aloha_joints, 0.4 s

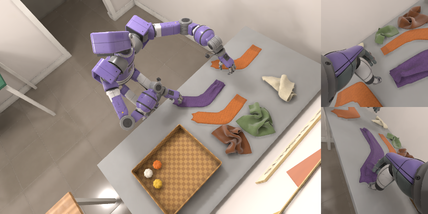R joints 86 39 -79 131 30 -82 64, 423 -24 41, 0 0 -100, 92 40 0, 39, tips 15 20 124, 21 74 125, 4 74 125, -13 75 122. L joints 99 49 -59 81 62 -66 19, 656 278 135, 0 1 -100, -99 16 0, 47, tips 15 -16 124, 21 -78 125, 4 -78 125, -13 -78 122. Torso joints 386. Base. Camera 885 -509 1311, -37 27 -89, 84 52 -19
[1.720, 0.852, -1.038, 1.411, 1.083, -1.157, 0.329, 0.49, 0.015, -0.016, 0.124, 0.021, -0.078, 0.125, 0.004, -0.078, 0.125, -0.013, -0.078, 0.122, 1.508, 0.672, -1.383, 2.278, 0.532, -1.427, 1.118, 0.40, 0.015, 0.020, 0.124, 0.021, 0.074, 0.125, 0.004, 0.074, 0.125, -0.013, 0.075, 0.122, 0.386, 0.000, 0.000, 0.000]

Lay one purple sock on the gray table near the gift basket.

[1.720, 0.852, -1.038, 1.411, 1.083, -1.156, 0.329, 0.49, 0.015, -0.016, 0.124, 0.021, -0.078, 0.125, 0.004, -0.078, 0.125, -0.012, -0.079, 0.122, 1.474, 0.671, -1.402, 2.251, 0.485, -1.394, 1.116, 0.41, 0.015, 0.020, 0.125, 0.021, 0.074, 0.126, 0.004, 0.074, 0.126, -0.013, 0.075, 0.122, 0.386, 0.000, 0.000, 0.000]
